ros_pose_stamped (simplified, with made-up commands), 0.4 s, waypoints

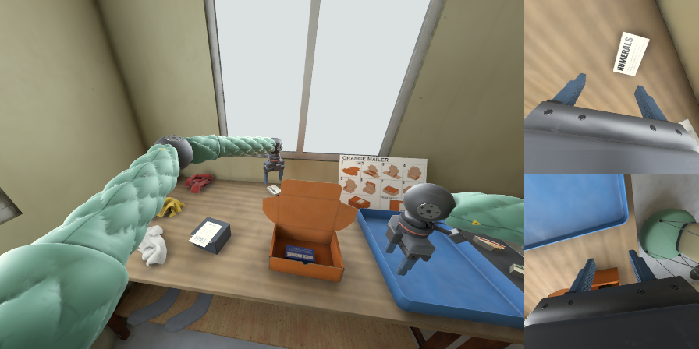R 570 -262 160, 0 0 -100, -100 -10 0, 60. L 1009 191 111, -1 0 -100, 70 -71 -1, 88. Base. Camera 152 22 622, 85 23 -48, 26 -96 0
right_pose: {position: {x: 0.5702, y: -0.2617, z: 0.1604}, orientation: {x: -0.741, y: 0.671, z: 0.002, w: 0.001}}
right_gripper: {position: 0.0599}
left_pose: {position: {x: 1.0085, y: 0.1912, z: 0.1107}, orientation: {x: -0.926, y: -0.378, z: 0.005, w: 0.001}}
left_gripper: {position: 0.0882}
base: {forward: 0.0000, left: 0.0000, turn_left: 0.000}

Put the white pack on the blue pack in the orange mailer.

right_pose: {position: {x: 0.5706, y: -0.2611, z: 0.1612}, orientation: {x: -0.741, y: 0.671, z: 0.002, w: 0.001}}
left_pose: {position: {x: 1.0480, y: 0.1834, z: 0.1087}, orientation: {x: -0.925, y: -0.380, z: 0.000, w: 0.000}}
base: {forward: -0.0001, left: 0.0001, turn_left: 0.001}
